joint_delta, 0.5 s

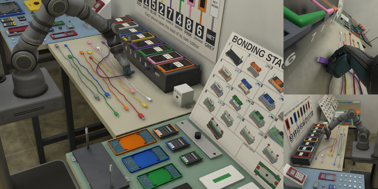R joints 17 27 22 107 -56 60 141, 490 -89 -2, 21 1 -98, -16 -99 -5, 0, tips 11 33 90, 16 44 92, 5 37 57. Torso joints 474. Base. Camera -147 -1376 802, 41 74 -54, 88 -47 2

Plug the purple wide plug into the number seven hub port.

R500500500500500499500511t503490501i498513500m500500504 B500500500
